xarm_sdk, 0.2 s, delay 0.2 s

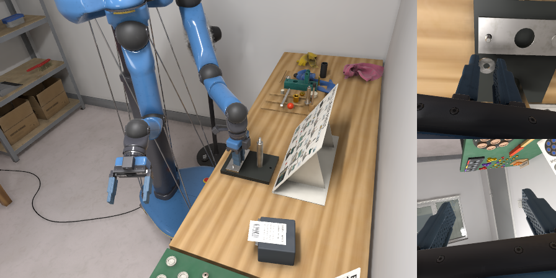R 279 -656 1039, 31 -85 -42, 94 34 0, 94. L 451 -219 861, 0 1 -100, 16 99 1, 22. Base. Camera 802 -1102 1717, -37 70 -61, 91 40 -10
right.set_servo_cartesian([279.4, -655.9, 1038.7, 179.8, 65.0, 109.8])
right.set_gripper_position(850)
left.set_servo_cartesian([451.3, -219.0, 860.9, 179.6, -0.3, 171.0])
left.set_gripper_position(203)
base.move(0.0, 0.0, 0.0)

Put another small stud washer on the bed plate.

right.set_servo_cartesian([279.2, -655.8, 1038.7, 179.8, 65.0, 109.8])
left.set_servo_cartesian([425.4, -216.8, 846.9, 179.6, -0.9, 179.9])
left.set_gripper_position(3)
base.move(0.1, -0.1, 0.0)
